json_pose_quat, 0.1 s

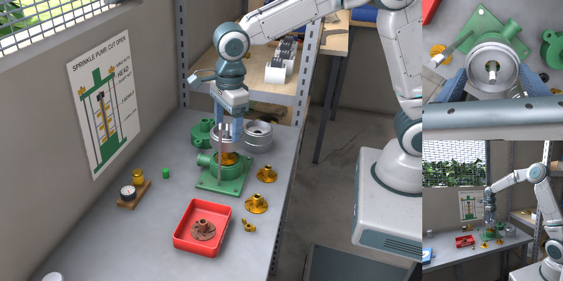R 523 184 149, 0 0 -100, 73 -68 0, 79. Base. Camera 303 912 629, 28 -78 -56, -94 -34 1
{"arm": {"position": [0.523, 0.184, 0.149], "rotation": [0.000, -0.917, -0.399, -0.001], "gripper": 0.079}, "base": [0.000, 0.000, 0.000]}

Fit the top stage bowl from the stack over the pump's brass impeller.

{"arm": {"position": [0.523, 0.184, 0.112], "gripper": 0.069}}
